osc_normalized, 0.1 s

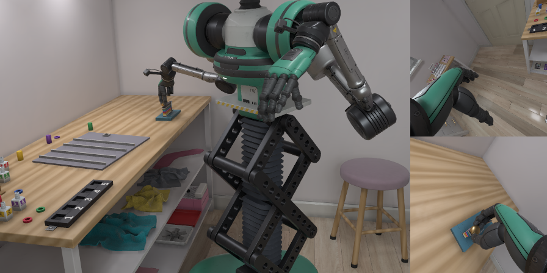R -90 -729 86, 0 -1 -100, -37 -93 1, 18, tips 14 30 124, 24 64 126, 6 62 125, -10 42 56, -22 42 51. L 321 404 333, 0 0 -100, -100 0 0, 96, tips 15 12 123, 21 -106 124, 4 -106 125, -13 -107 122, -28 -104 102. Base. Camera 1012 1027 576, -58 -75 -31, -79 62 -4

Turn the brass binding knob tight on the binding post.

[0.000, -0.001, -0.002, 0.000, 0.001, 0.257, 0.60, 0.000, 0.000, 0.000, 0.001, 0.011, 0.001, 0.000, 0.007, 0.003, 0.000, 0.000, 0.000, 0.000, 0.000, 0.000, 0.000, 0.000, 0.000, 0.000, 0.000, 0.000, -1.00, 0.000, 0.000, 0.000, 0.000, 0.000, 0.000, 0.000, 0.000, 0.000, 0.000, 0.000, 0.000, 0.000, 0.000, 0.000, 0.000, 0.000, 0.000]
